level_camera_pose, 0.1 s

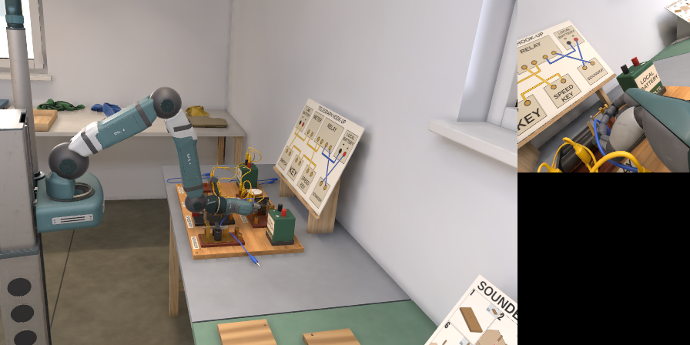R 38 675 1558, 54 28 79, 83 -1 -56, 0, tips 19 38 106, 19 52 108, 7 45 63. Base. Camera 755, 2 33 94, 100 -7 0
R509669639554528579583499444000t500500500i500500500m500500500 B500500500

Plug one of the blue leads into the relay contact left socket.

R509672639554529579583500444000t502523484i505478481
